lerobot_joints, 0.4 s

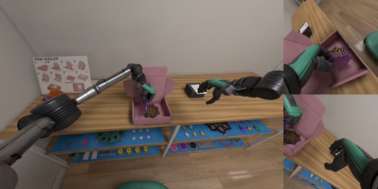R joints 44 96 -44 128 64 -42 38, 468 -312 225, 20 4 -98, 96 18 20, 52, tips 15 13 124, 21 80 125, 4 81 125, -13 81 122, -27 83 109. L joints 73 13 -67 67 79 -77 -39, 537 -26 121, -1 21 -98, -6 98 21, 1, tips 16 -37 124, 22 -53 126, 4 -53 125, -13 -54 123, -26 -55 108. Torso joints 285. Base. Head 0 37. Camera 123 0 547, 74 0 -67, 0 -100 0
{"right_j1.pos": 44.5, "right_j2.pos": 95.6, "right_j3.pos": -43.5, "right_j4.pos": 128.4, "right_j5.pos": 63.6, "right_j6.pos": -41.6, "right_j7.pos": 37.7, "right_grip.pos": 54, "right_thumb_x.pos": 14.8, "right_thumb_y.pos": 13.2, "right_thumb_z.pos": 124.1, "right_index_x.pos": 21.4, "right_index_y.pos": 80.0, "right_index_z.pos": 125.1, "right_middle_x.pos": 3.9, "right_middle_y.pos": 80.7, "right_middle_z.pos": 125.1, "right_ring_x.pos": -12.8, "right_ring_y.pos": 81.4, "right_ring_z.pos": 122.0, "right_little_x.pos": -27.0, "right_little_y.pos": 82.8, "right_little_z.pos": 109.4, "left_j1.pos": 72.8, "left_j2.pos": 13.1, "left_j3.pos": -67.0, "left_j4.pos": 66.9, "left_j5.pos": 78.7, "left_j6.pos": -77.4, "left_j7.pos": -39.4, "left_grip.pos": 1, "left_thumb_x.pos": 16.1, "left_thumb_y.pos": -37.4, "left_thumb_z.pos": 123.7, "left_index_x.pos": 22.1, "left_index_y.pos": -53.2, "left_index_z.pos": 125.7, "left_middle_x.pos": 4.1, "left_middle_y.pos": -53.4, "left_middle_z.pos": 125.0, "left_ring_x.pos": -12.8, "left_ring_y.pos": -53.6, "left_ring_z.pos": 122.6, "left_little_x.pos": -25.7, "left_little_y.pos": -54.6, "left_little_z.pos": 108.2, "t1.pos": 285.1, "forward.pos": 0.0, "left.pos": 0.0, "turn_left.pos": 0.0, "pan.pos": 0.0, "tilt.pos": 37.2}

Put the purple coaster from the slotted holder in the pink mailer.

{"right_j1.pos": 44.5, "right_j2.pos": 95.6, "right_j3.pos": -43.5, "right_j4.pos": 128.4, "right_j5.pos": 63.7, "right_j6.pos": -41.6, "right_j7.pos": 37.6, "right_grip.pos": 54, "right_thumb_x.pos": 14.7, "right_thumb_y.pos": 13.2, "right_thumb_z.pos": 124.1, "right_index_x.pos": 21.4, "right_index_y.pos": 80.0, "right_index_z.pos": 125.1, "right_middle_x.pos": 3.5, "right_middle_y.pos": 80.1, "right_middle_z.pos": 125.8, "right_ring_x.pos": -12.8, "right_ring_y.pos": 81.4, "right_ring_z.pos": 122.0, "right_little_x.pos": -27.0, "right_little_y.pos": 81.9, "right_little_z.pos": 109.3, "left_j1.pos": 73.2, "left_j2.pos": 11.0, "left_j3.pos": -67.2, "left_j4.pos": 64.6, "left_j5.pos": 78.0, "left_j6.pos": -76.8, "left_j7.pos": -38.5, "left_grip.pos": 3, "left_thumb_x.pos": 16.2, "left_thumb_y.pos": -36.1, "left_thumb_z.pos": 123.9, "left_index_x.pos": 22.1, "left_index_y.pos": -54.0, "left_index_z.pos": 125.7, "left_middle_x.pos": 4.0, "left_middle_y.pos": -54.4, "left_middle_z.pos": 125.1, "left_ring_x.pos": -13.0, "left_ring_y.pos": -54.5, "left_ring_z.pos": 122.6, "left_little_x.pos": -25.4, "left_little_y.pos": -55.9, "left_little_z.pos": 107.8, "t1.pos": 285.1, "forward.pos": 0.0, "left.pos": -0.1, "turn_left.pos": 0.0, "pan.pos": 0.1, "tilt.pos": 37.2}
